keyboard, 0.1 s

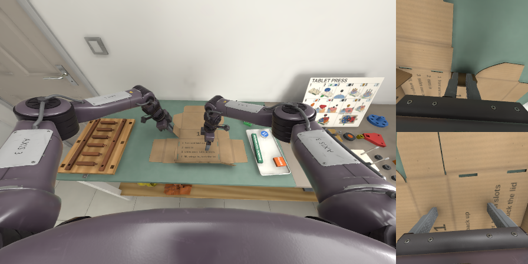R 53 678 422, -8 100 0, 0 0 -100, 104. L -157 629 471, 31 95 6, -8 -4 100, 16. Base. Head 0 54. Camera 693, 0 81 58, 100 0 0

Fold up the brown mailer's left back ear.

L> d13 f1
